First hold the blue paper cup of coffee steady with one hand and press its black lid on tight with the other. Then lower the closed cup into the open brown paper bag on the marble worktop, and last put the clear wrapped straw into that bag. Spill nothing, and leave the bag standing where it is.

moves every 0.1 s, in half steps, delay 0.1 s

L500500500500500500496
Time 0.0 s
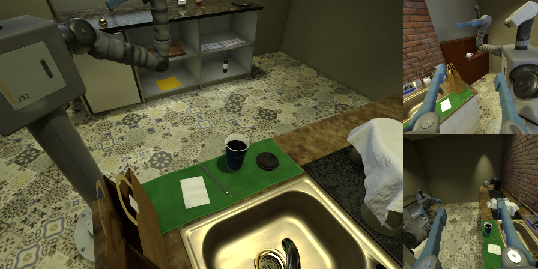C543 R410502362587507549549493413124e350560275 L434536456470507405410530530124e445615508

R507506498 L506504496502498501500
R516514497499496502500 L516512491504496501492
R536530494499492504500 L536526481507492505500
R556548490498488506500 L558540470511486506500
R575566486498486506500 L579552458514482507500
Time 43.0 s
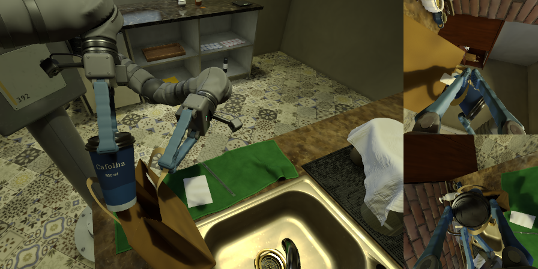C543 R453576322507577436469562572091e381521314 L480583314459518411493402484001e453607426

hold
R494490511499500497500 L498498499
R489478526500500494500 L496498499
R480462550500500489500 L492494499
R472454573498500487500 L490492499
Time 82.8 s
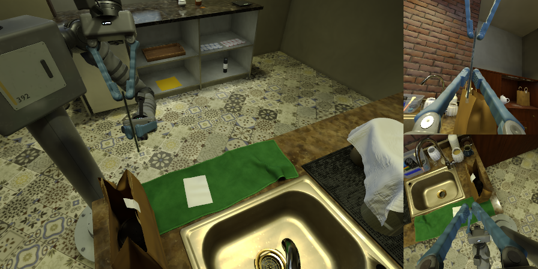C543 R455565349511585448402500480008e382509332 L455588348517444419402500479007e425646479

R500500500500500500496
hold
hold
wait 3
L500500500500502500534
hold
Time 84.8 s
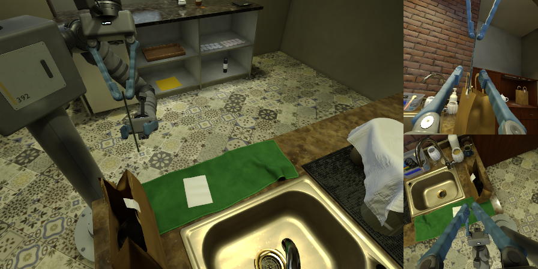C543 R455565349511585448402500480006e382509332 L455591352517445418402500480040e425644485

R475480463504500499500 L574532560
R461470444508500501500 L598524554
R452464426510500501500 L606518548
R454464414510500501500 L604514541
R470474406508500503500 L586512533500498500500
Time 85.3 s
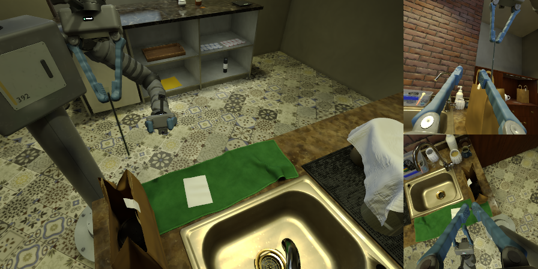C543 R450561341511587451402501480006e375506324 L470598365516445418402500481040e433634498

R494486398508500503500 L565508525
R512504400508500503500 L541506515e508492501
R523518406506500502500
R522538425505500504500
R517552451505500504500
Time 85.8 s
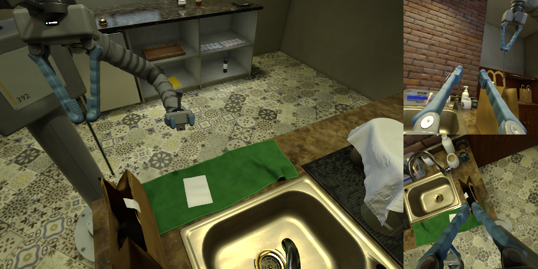C543 R449558320509590457402501480006e367508312 L484599370516445418402500480040e438629500

R509558474
R505550487504500501500
R501534496 L499500502
hold
hold
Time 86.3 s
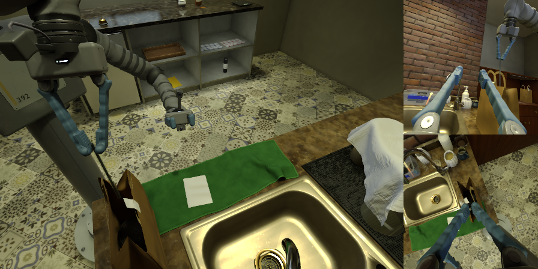C543 R451569313508591460402499480006e369514307 L484599370517445419402500480040e438629499

R500502500 L500500500
hold
hold
hold
R500516500502500501500
R499536502504500501500
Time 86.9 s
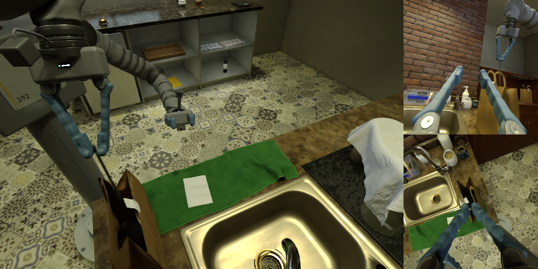C543 R451570313508591460402499480006e369515307 L484599371517445419402500480040e438629500

R499566504508502503500
R497590503511502504500
R496608505513500505500
R495614507513500505500
R495614509509500503500
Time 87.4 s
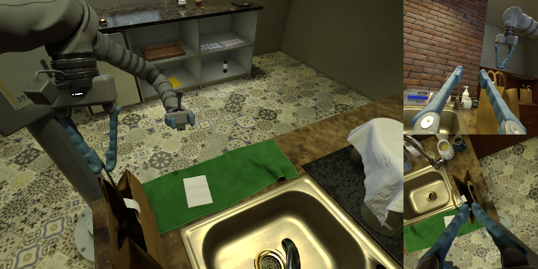C543 R451584314505593465402498480006e371523302 L484599371517445419402500480040e438629500

R497612509508500503500
R497612509
R497610508504500501500
R495606507
R495600507504500501500
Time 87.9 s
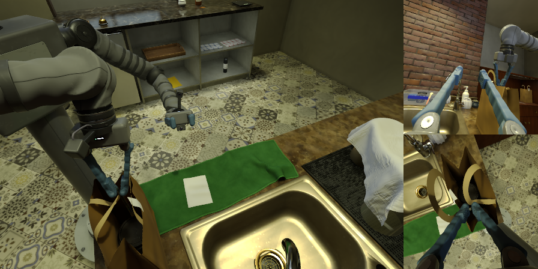C543 R450608315503595470402497480006e375537296 L484599371517445419402500480040e438629500

R497588508
R497576508
R498556506
R499540504
R499522502
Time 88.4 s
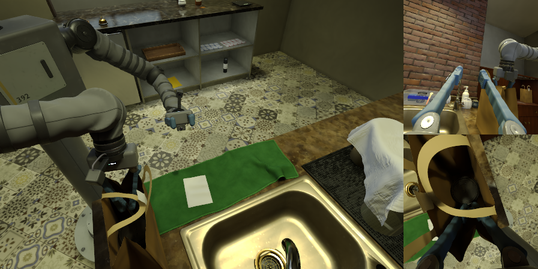C543 R449626317502596471402496480006e377547294 L484599371517445419402500480040e438629500

hold
R500502500
hold
hold
hold
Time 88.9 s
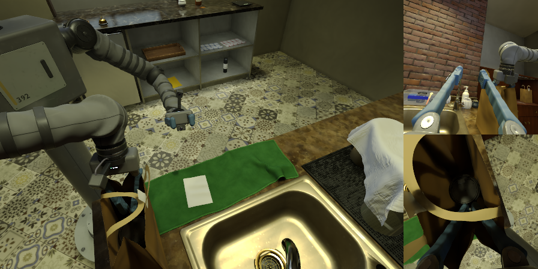C543 R449629317503596471402497480006e377549294 L484599371517445419402500480040e438629500

hold
R500500500502500501512
hold
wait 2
R500498500
R499492502
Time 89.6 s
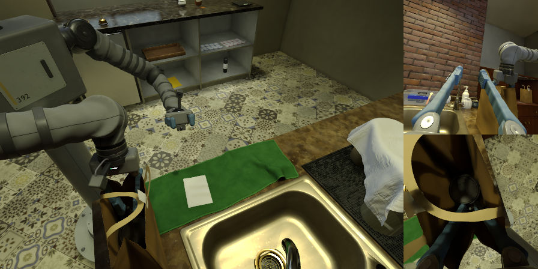C543 R449629317502596472402496480018e377549294 L484599371517445419402500480040e438629500

R500482506
R500462513
R500440517
R500416523
R498398529
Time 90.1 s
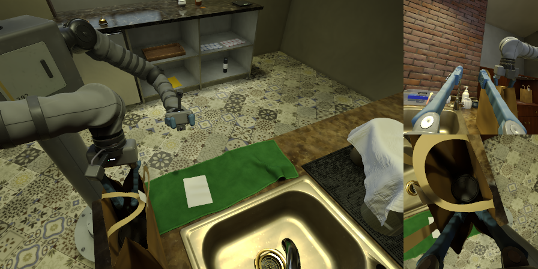C543 R449622319502596472402497480018e377546294 L484599371517445419402500480040e438629500

R497384537
R495376543
R495376551
R494378559e502432543
R493388561
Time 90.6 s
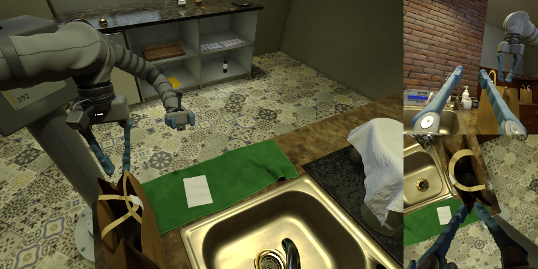C543 R448597328503596472402497480018e376531300 L484599371517444419402500480040e438629500

R493398561
R493422550
R495444537
R497470520
R499486508
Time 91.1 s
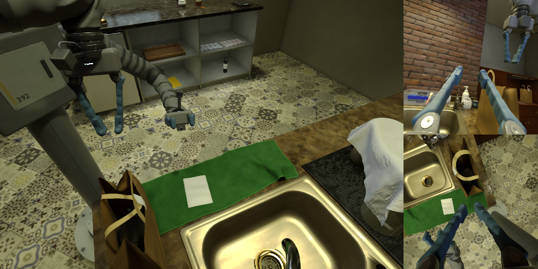C543 R447578339502596472402497480018e376520309 L484599371517444419402500480040e438629500

hold
hold
hold
hold
hold
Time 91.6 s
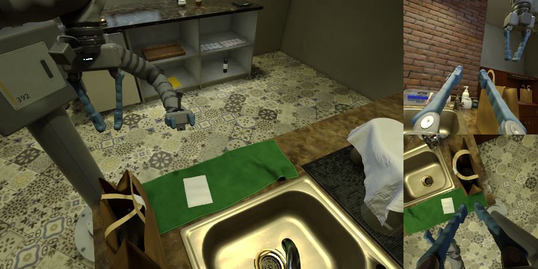C543 R446577339502596472402496480018e376519310 L484599371517445419402500480040e438629500

hold
hold
hold
hold
hold
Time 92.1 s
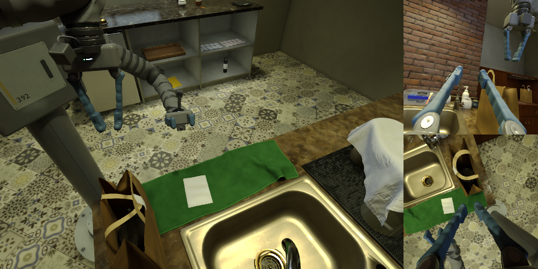C543 R446577339502596472402496480018e376519310 L484599371517445419402500480040e438629500

hold
hold
hold
hold
hold
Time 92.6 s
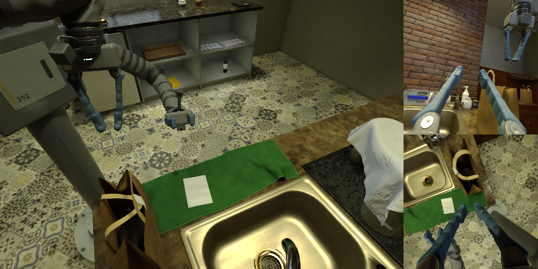C543 R446577339502596472402496480018e376519310 L484599371517445419402500480040e438629500

done
